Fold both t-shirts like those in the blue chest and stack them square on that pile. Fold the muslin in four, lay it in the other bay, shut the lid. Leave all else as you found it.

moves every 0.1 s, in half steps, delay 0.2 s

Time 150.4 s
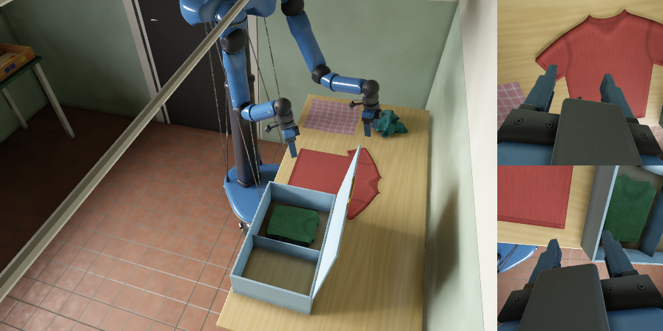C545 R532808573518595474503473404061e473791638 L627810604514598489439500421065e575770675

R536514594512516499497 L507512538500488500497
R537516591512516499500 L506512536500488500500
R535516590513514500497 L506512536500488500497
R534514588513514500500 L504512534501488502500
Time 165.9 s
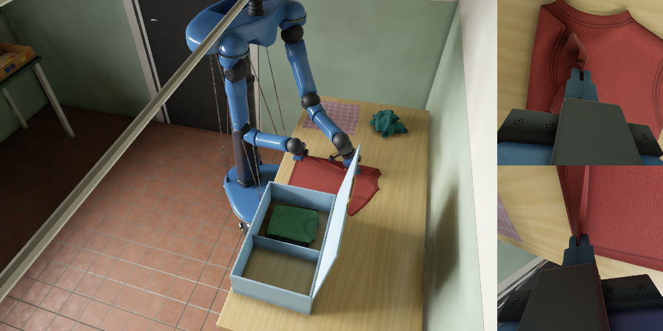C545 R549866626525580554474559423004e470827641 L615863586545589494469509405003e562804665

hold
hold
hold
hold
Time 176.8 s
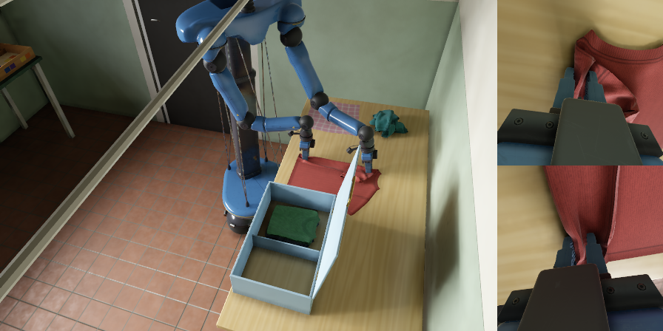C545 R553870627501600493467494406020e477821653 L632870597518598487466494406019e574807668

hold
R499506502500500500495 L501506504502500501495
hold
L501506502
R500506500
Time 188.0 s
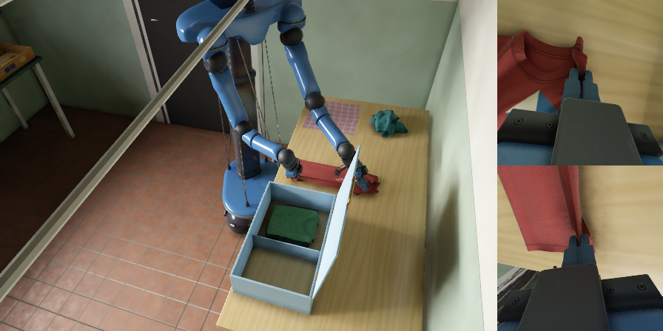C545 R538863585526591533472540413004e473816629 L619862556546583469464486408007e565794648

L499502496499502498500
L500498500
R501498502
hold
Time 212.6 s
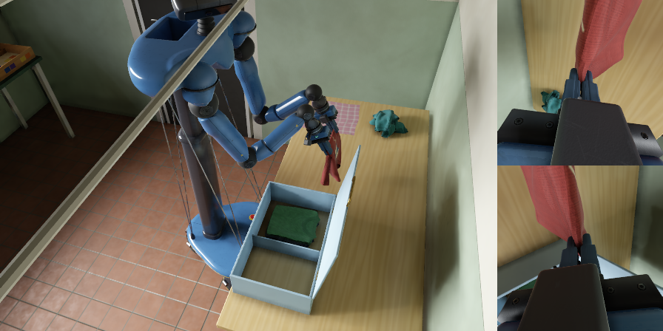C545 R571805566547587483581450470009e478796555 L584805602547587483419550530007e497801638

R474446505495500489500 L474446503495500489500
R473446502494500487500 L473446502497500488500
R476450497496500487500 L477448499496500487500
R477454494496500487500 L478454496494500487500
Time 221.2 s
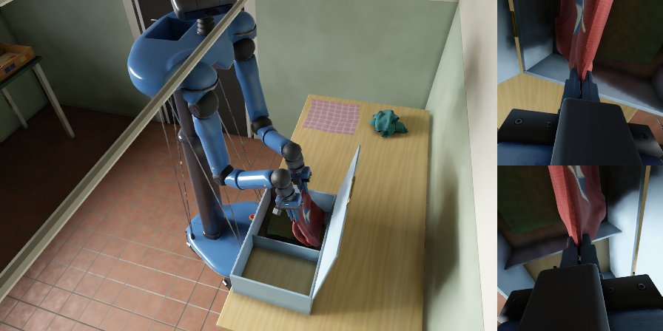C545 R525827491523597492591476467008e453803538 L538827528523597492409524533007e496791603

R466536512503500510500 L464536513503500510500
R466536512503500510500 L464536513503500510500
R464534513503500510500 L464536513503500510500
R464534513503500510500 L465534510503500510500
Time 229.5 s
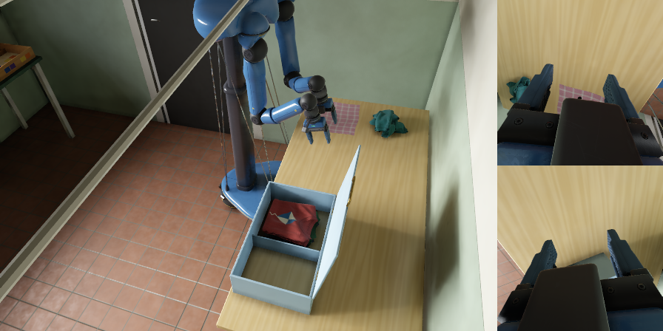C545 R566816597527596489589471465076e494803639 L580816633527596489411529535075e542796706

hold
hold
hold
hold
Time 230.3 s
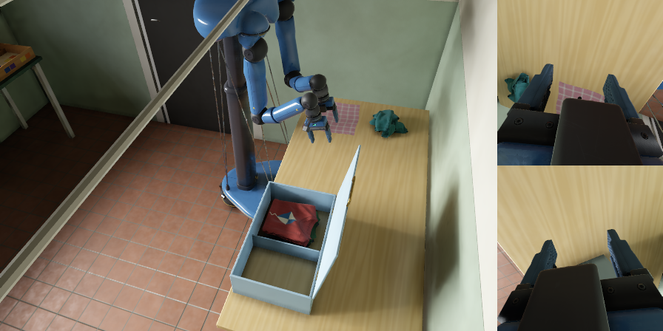C545 R569816599527596490588471463076e495803640 L583816636527596489409529530075e543796708

R545502526506512498500 L553500545490474503500
R548502528506514498500 L555498546490472503500
R548502528508514498500 L558498550491470505500
R548502530508514498500 L558500550489470505500
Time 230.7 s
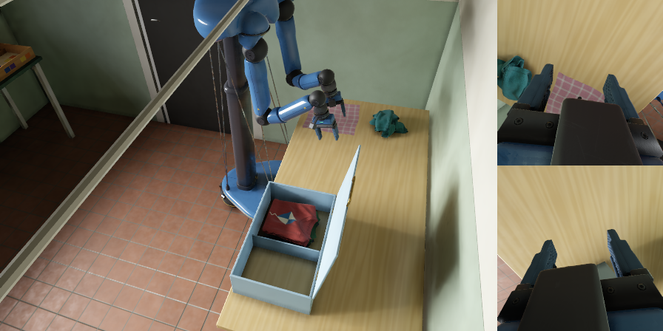C545 R578817604527596491584472454076e500803638 L594816645527596487404528509075e546798714

R551502531506514498500 L560500549488468503500
R553504532506514498500 L565500550488466503500
R554504534507514496500 L567500551489466505500
R554504534508514498500 L565500552489466505500
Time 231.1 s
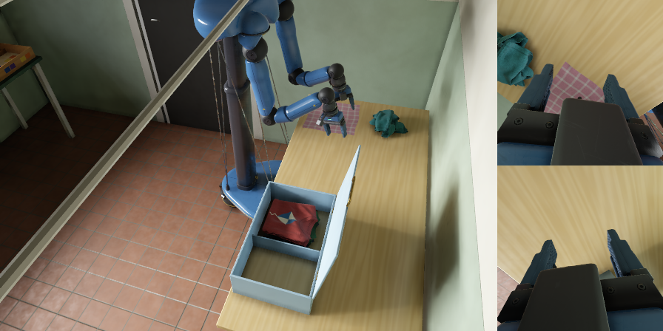C545 R590817610528596493578473443076e507802636 L608816656526595486404524483075e549799719

R554506534508514500500 L567500551491466505500
R552506535508512500497 L567500549491466505497
R552506537509510502500 L567500549493464506497
R552508537507508502495 L567502549495464506500
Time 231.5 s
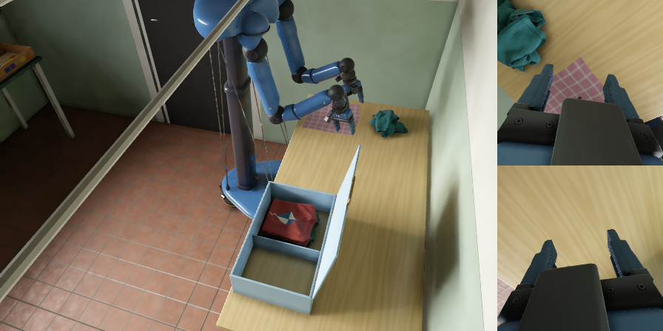C545 R602819618528596495571476434076e516800636 L623816667526595485411517457075e554798722

R550510535507510502500 L566504547495464506500
R548510536509510502500 L564506546496466507500
R548508534509508502500 L561508545496468507500
R548508534507508502500 L560508541495468506496
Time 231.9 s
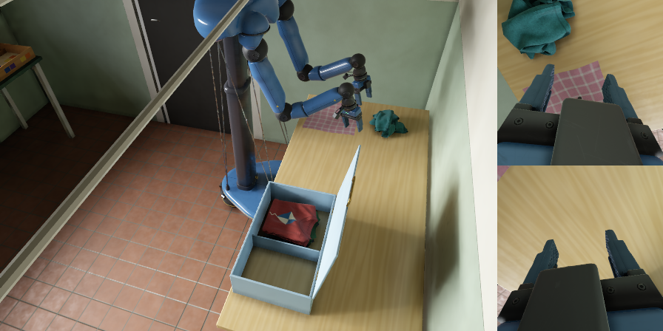C545 R613821626526597499566482427071e525798637 L638817678525596488426510434072e561796723

R545510533506508500500 L559508539497468505500
R543510531506508500496 L556508536497470505500
R538510530507508502500 L552508535497472505500
R538508529507508502500 L549508531497472505500
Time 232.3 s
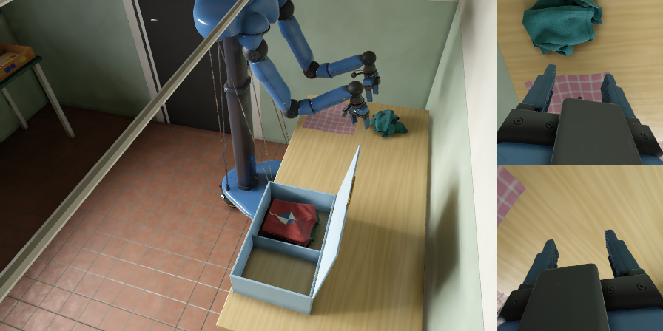C545 R624823633524597502561486422071e534794638 L651819687522597491444505417068e570793724

R535508527506508500500 L548506528497474505500
R530508524504506501500 L541506526497478505497
R517506516 L523504516499488502497
R506500505 L507500504498496501497
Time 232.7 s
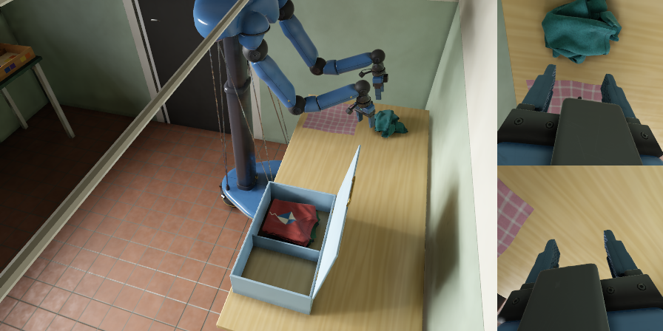C545 R632825640523597505557491418067e541790639 L662821693519598493462501408068e579788724

hold
hold
L498498501
hold
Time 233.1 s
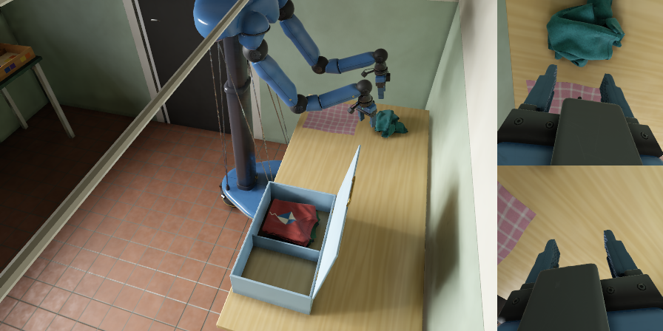C545 R634826641523597506556491418067e543789640 L665821695519598492465499406065e581787725

hold
hold
hold
L498500499
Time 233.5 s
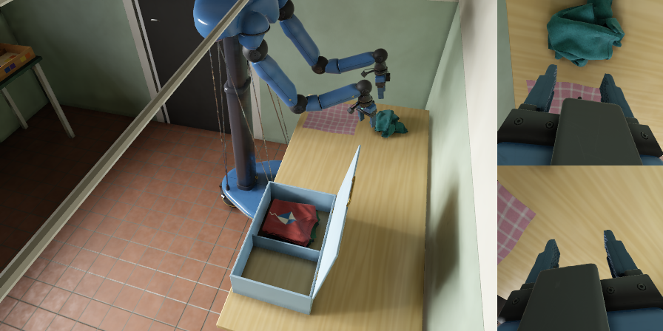C545 R634826641523597506556492418067e543789640 L665821695519598492465499406065e581787725

R499498498
L499498498
hold
hold
hold
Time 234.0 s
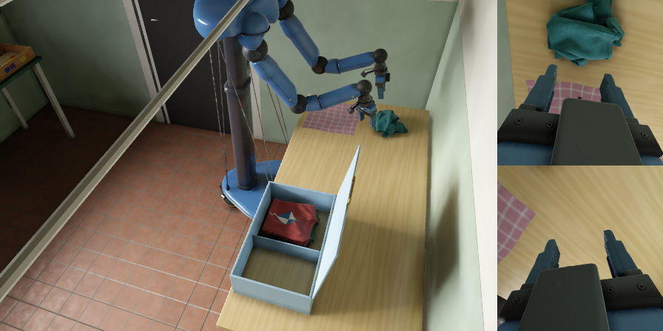C545 R633826640523597506556491418067e543789640 L664821695519598492465499406065e581787725

R479490479499504496500 L500500485499512498497
R460480456498506494500 L502500472499522498494
R450474442496506495500 L504498463499528498500
R447470439496506493500 L505498459499532498492
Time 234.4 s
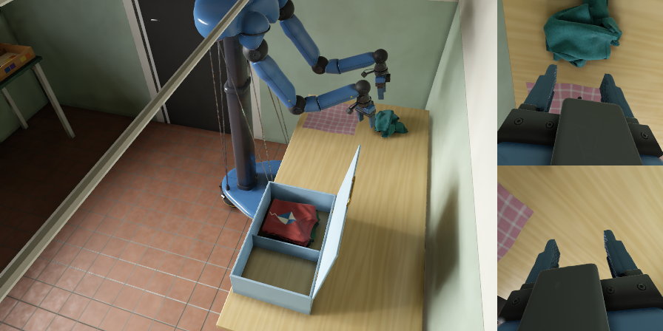C545 R631824637525597505554490417067e541790639 L665821693519598491459499409065e581787724

R443468433496508493500 L504500457498534499500
R440468430496508493500 L504500457498536499496
R437468429494508493500 L505500455498536499500
R437466429494508493500 L503500453498536499496
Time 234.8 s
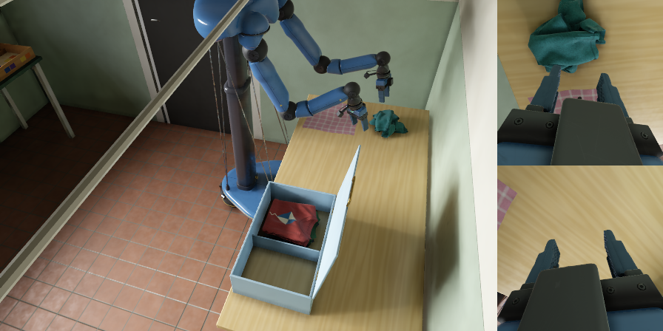C545 R617817621531595500549484414067e528796635 L666821682517597485435499424051e584783721

R437466429494508493500 L503498455497536497500
R437468429496508493500 L504500457499536496496
R442468431496508493500 L504500457499534498500
R446470437494508493500 L503500460498532499497
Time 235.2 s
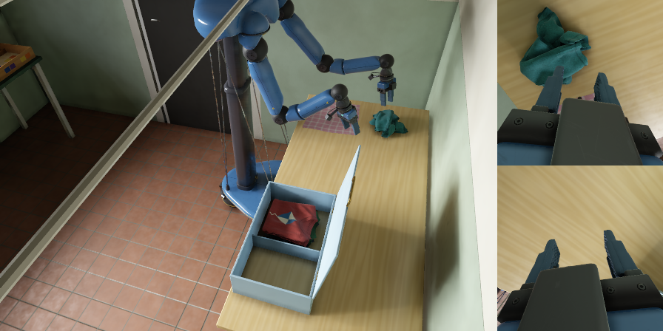C545 R604810608536593495543479412067e521799633 L667822673514597480419499442043e586781718

R450474442494508493500 L502500466498530499500
R458476450496506495500 L502500470499526498500
R475486472 L501498483499514498500
hold
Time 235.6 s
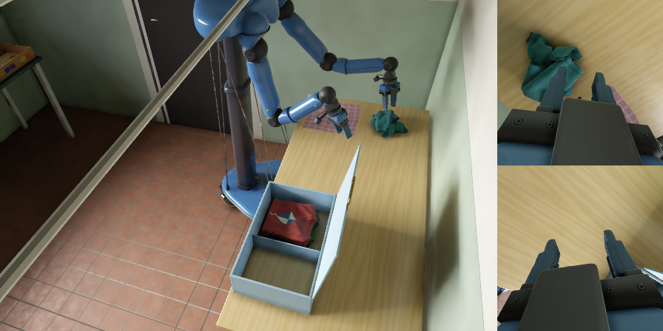C545 R591803593541591489536473411067e514800630 L667822664509597476406500465040e591775713

hold
L501500502
hold
hold
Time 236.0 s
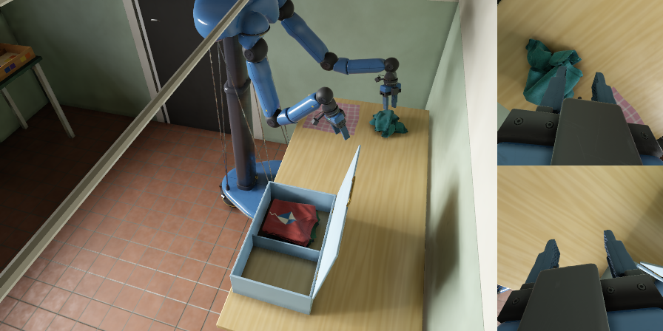C545 R590803592541591489536473411067e513800629 L667822663509597475406500467040e591775713

R499502498 L500502500
R500512500e500514500 L500512500e502512499
R498526501e500528500 L500526500e502526499
R500538500e498538501 L500538500e500538500
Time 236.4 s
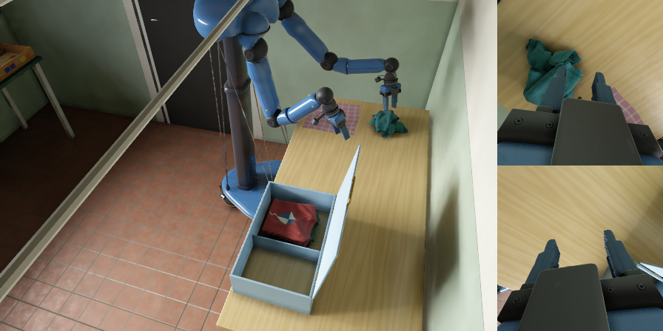C545 R590803592541591489536473411067e513800629 L667822663509597475406500466040e591775713

R500546500e495542504 L500546500e500540500
R500548500e495542504 L500548500e500540500
R500540500e498540501 L500542500e500540500
R500536500e500540500 L500536500e500540500
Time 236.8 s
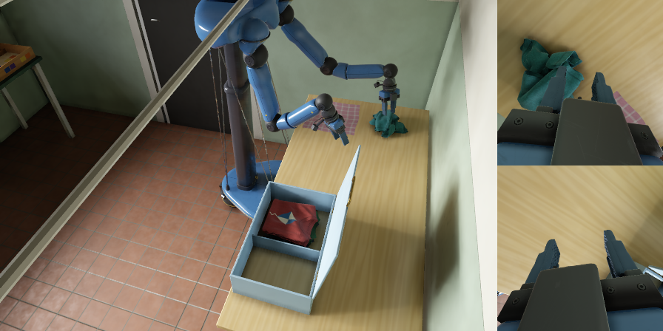C545 R590813592541591489536473411067e513808630 L667832663509597476406500466040e591782713

R500540500e498540501 L498538501e500540500
R500538500e500540500 L500538500e500538500
R500536500e500540500 L500536500e502538499
R500536500e500540500 L500538500e500538500
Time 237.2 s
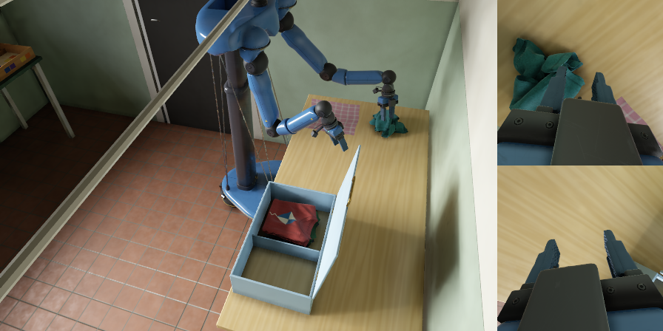C545 R590822592541591489536473411067e512817630 L667841663509597476406500466040e591791713

R498538501e498540501 L500540500e500538500
R498536501e500540500 L500536500e500538500
R500536500e500540500 L498534501e500540500
R500534500e504538499 L498532501e500538500
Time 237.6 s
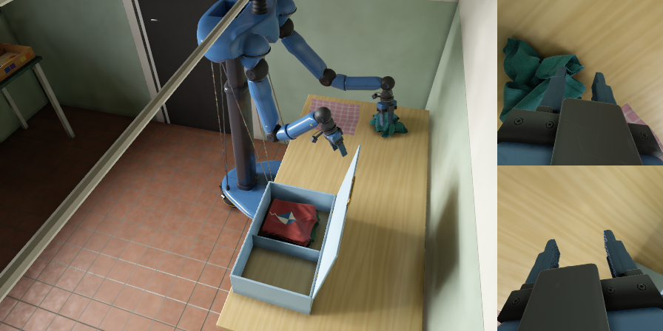C545 R590830592541591489536473411067e512825630 L667850663509597476406500466040e591800713

R500524500e507534496 L500524500e502534499
hold
hold
hold
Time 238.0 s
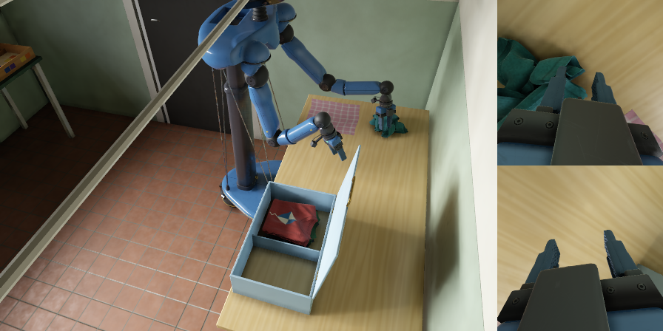C545 R590837592541591489536473411067e513834630 L667856663509597475406500466040e591808713

hold
hold
hold
L495510491
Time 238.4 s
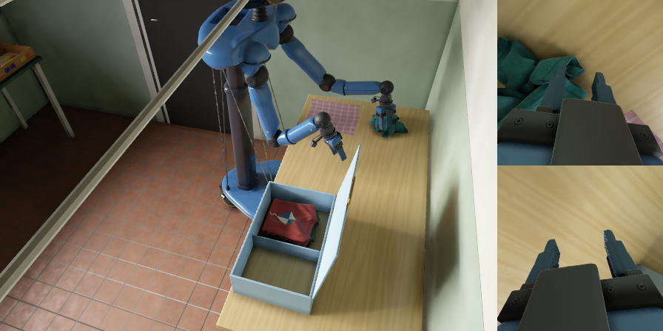C545 R590836592541591489536473411067e513834629 L667855663509597475406500466040e591808713

L491518482
L489524483
L492528488
L498530499
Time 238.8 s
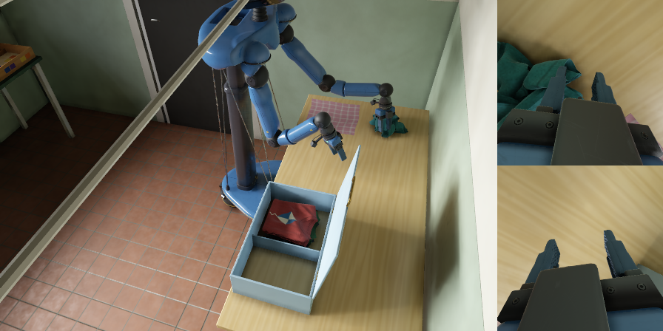C545 R590836592541591489536473411067e513834629 L666859661509597476406500466040e590809712

L504530507
L506530513
L506526513
L503524510
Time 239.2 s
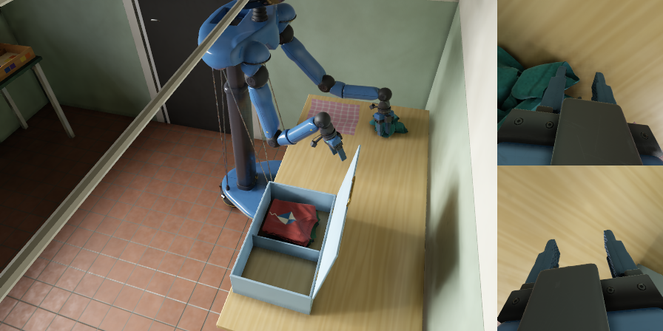C545 R590836592541591489536473411067e513834629 L666865661509597476406500466040e590809712

L502520506
L499514502
L500508500
L500508500501500502500
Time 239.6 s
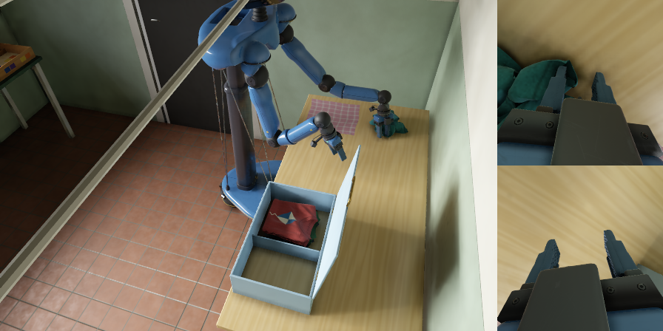C545 R590836592541591489536473411067e513834629 L667869663509596475406500466040e590809713

hold
hold
L499508502500500500493
hold
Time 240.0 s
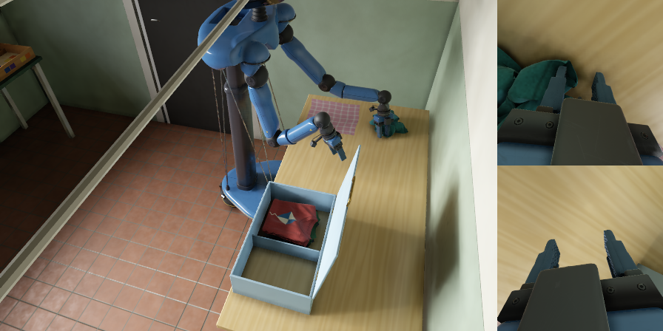C545 R590836592541591489536473411067e513834629 L667870663509597476406500466039e590809713

hold
hold
L498508501
hold
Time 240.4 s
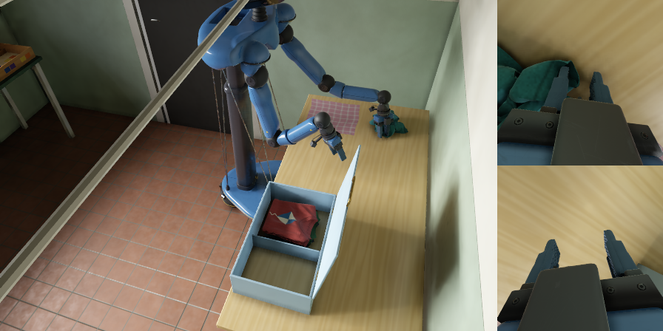C545 R590836592541591489536473411067e513834629 L667870663510597476406501466033e590809713

L498508501499500502494
hold
hold
L496508501501500502493
hold
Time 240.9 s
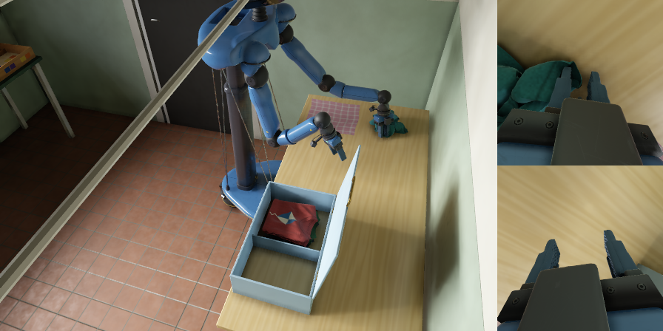C545 R590836592541591489536473411067e513834629 L667869663510596475406501466027e590809713

L496508499
hold
L496508499501502502493
hold
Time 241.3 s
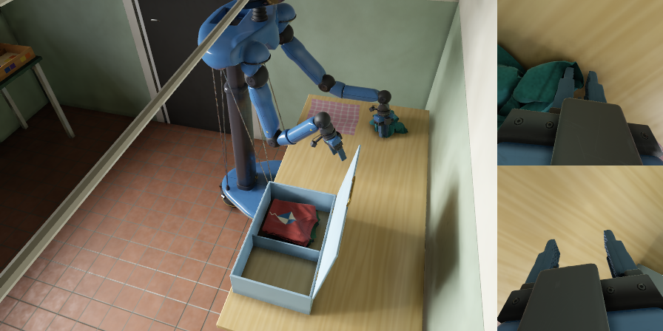C545 R590836592541591489536473411067e513834629 L667869663510596475406501466020e590809713

hold
hold
L496508501499500502494
hold
L498508501501500502503
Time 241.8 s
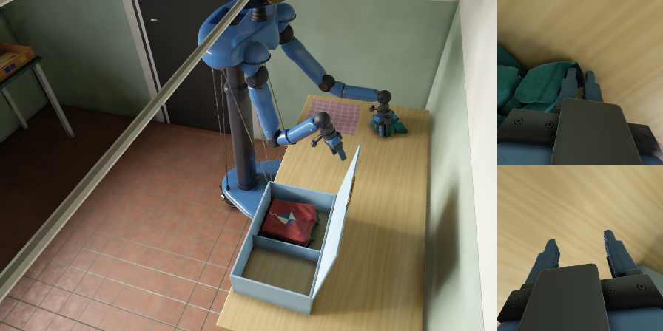C545 R590836592541591489536473411067e513834629 L667870663509597476406501467013e590809713

hold
L496508499501500502495
hold
hold
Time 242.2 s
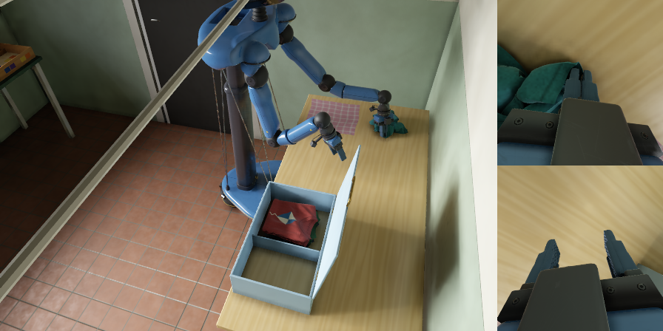C545 R590836592541591489536473411067e513834629 L667869663509596475406500467006e590809713

L498508501
hold
hold
hold
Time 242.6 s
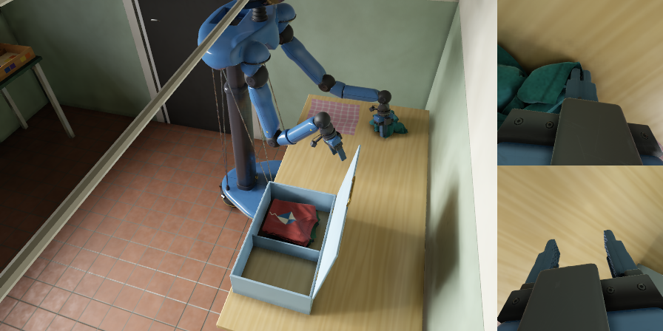C545 R590836592541591489536473411067e513834629 L667869663509597475406500467003e590809713

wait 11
L495494491499498498500
L492478481499498496500
L491466476498500494500
L489458476498500494500
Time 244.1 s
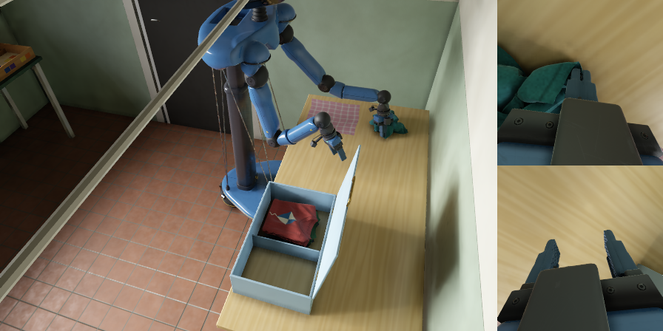C545 R590837592541591489536473411067e513834629 L666868661510596475406501466002e590809713

L492454479498498494500
L493450483498496492500
L494448485495496491500
L495448485493494492500
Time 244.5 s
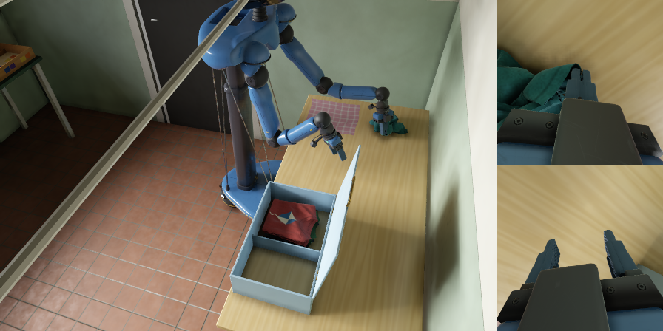C545 R590836592541591489536473411067e513834629 L665859657515595474406505465002e587811711

L496446487495494491500
L497446488495494491500
L495448491495494491500
L496450495496494493500
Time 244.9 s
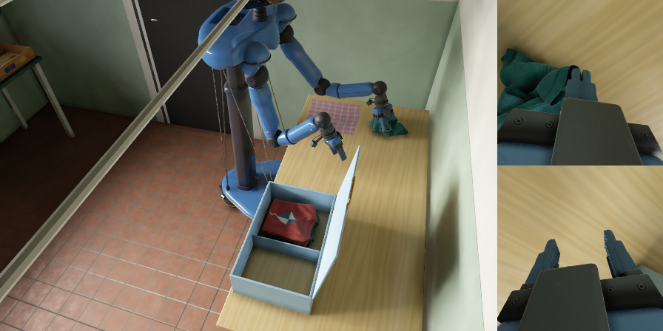C545 R590837592541591489536473411067e513834629 L663847654523593471408510461002e584813711

L499454496496494493500
L499460498496496493500
L500476500
L500492500
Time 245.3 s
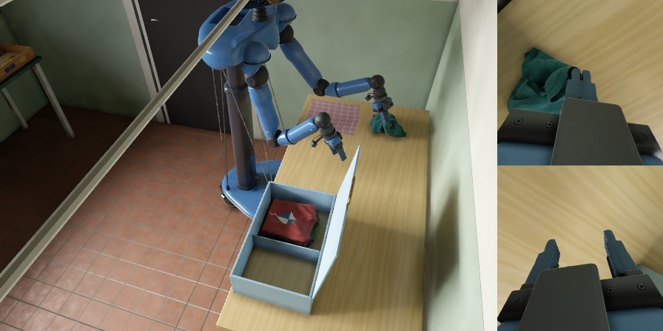C545 R590837592541591489536473411067e513834629 L663836652530590469411514457002e583814710

hold
hold
hold
hold
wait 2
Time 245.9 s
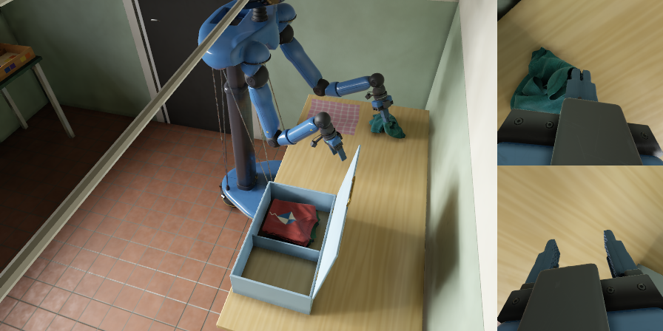C545 R590837592541591489536473411067e513834629 L663834652530590469411515456002e583814710

hold
R500496500 L500496500
R500486500e500488500 L500486500e500488500
R500476500e498476501 L500476500e500476500
R498468501e497466503 L498466501e498466501
R498460501e498460501 L498458501e500460500
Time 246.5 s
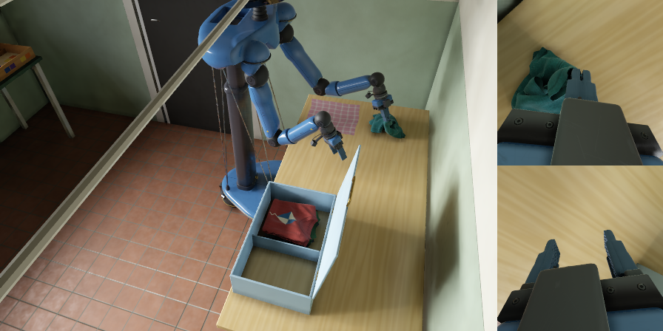C545 R591834592541591489536473411067e514833629 L663832652530590469411515456002e583813710

R500450500e504456499 L500450500e502456499
R500446500e505456496 L500448500e504456499
R500450500e504458499 L500450500e502458499
R500456500e500460500 L500456500e500458500
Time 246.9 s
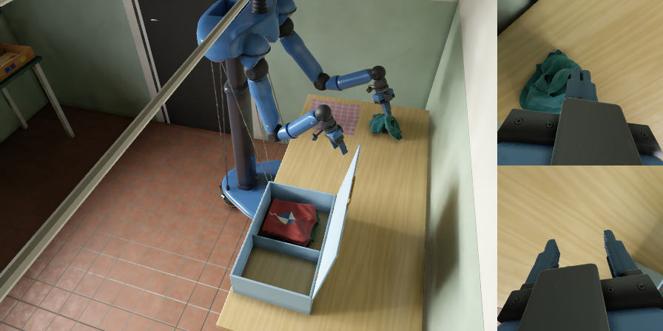C545 R590825592541591489536473411067e514824629 L663823652530590469411515456002e583804710

R500458500e498460501 L500458500e500460500
R498462501e499460502 L498460501e498460501
R498460501e499460502 L498460501e500460500
R500458500e500460500 L500458500e500460500
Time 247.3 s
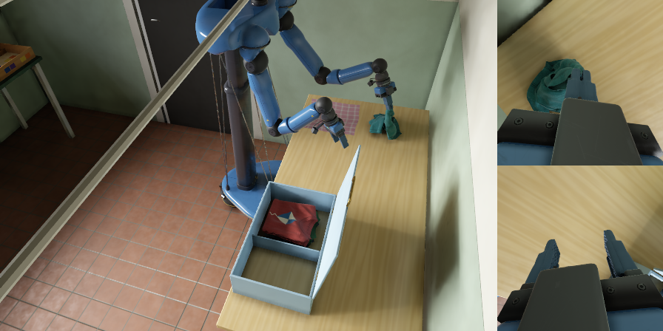C545 R590815592541591489536473411067e515815629 L663813652530590469411515456002e584794709

R500460500e500460500 L500460500e500460500
R500460500e500460500 L500460500e500460500
R500460500e499460502 L500462500e500460500
R500460500e499460502 L500460500e500460500
